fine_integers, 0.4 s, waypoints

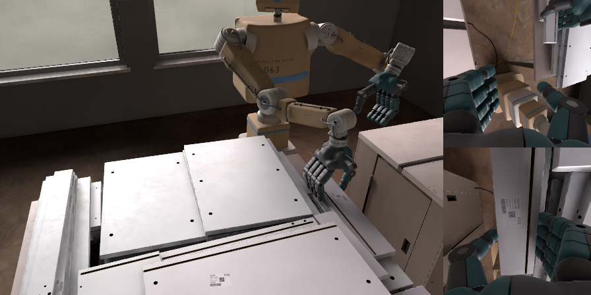R 681 -38 830, 7 -6 -100, -2 -100 5, 84, tips 0 -55 180, 43 54 183, 14 54 183, -14 54 183, -43 54 183. L 439 266 971, 13 -49 -86, -7 -87 48, 90, tips 0 59 180, 43 -56 184, 14 -56 184, -14 -56 184, -43 -56 184. Camera 1590 -705 1683, -81 23 -54, 28 96 -1
68111,-3757,83050,30850,-224,1067,8370,0,-5510,18001,4273,5439,18349,1424,5439,18349,-1424,5440,18349,-4273,5440,18349,43933,26571,97083,26245,-429,2010,8958,0,5894,18038,4273,-5645,18366,1424,-5645,18366,-1425,-5645,18366,-4273,-5645,18366

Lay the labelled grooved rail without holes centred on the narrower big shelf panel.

62864,-3642,83063,30884,-225,308,6874,0,-2936,17614,4273,4193,18257,1424,4193,18257,-1424,4193,18257,-4273,4193,18257,43940,26489,97105,26232,-440,2045,9015,0,5939,18031,4273,-5730,18351,1424,-5597,18389,-1424,-5643,18327,-4273,-5643,18327
